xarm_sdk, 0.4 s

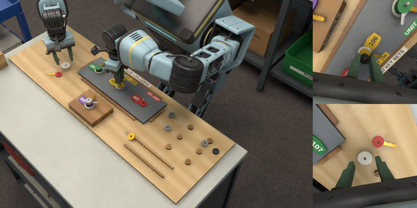R 484 -260 56, 0 1 -100, 93 -38 -1, 48. L 407 0 72, 1 -1 -100, -92 -39 0, 21. Base. Camera 1026 804 1097, -46 -45 -76, -70 72 0
right.set_servo_cartesian([483.7, -259.8, 55.8, -179.6, -0.2, 67.7])
right.set_gripper_position(370)
left.set_servo_cartesian([406.7, -0.2, 72.0, -179.8, -0.5, -67.0])
left.set_gripper_position(165)
base.move(0.0, 0.0, 0.0)

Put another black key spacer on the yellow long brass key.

right.set_servo_cartesian([483.8, -259.7, 46.2, -179.6, -0.2, 67.7])
left.set_servo_cartesian([407.1, -0.8, 61.6, -179.7, -0.5, -67.0])
left.set_gripper_position(89)
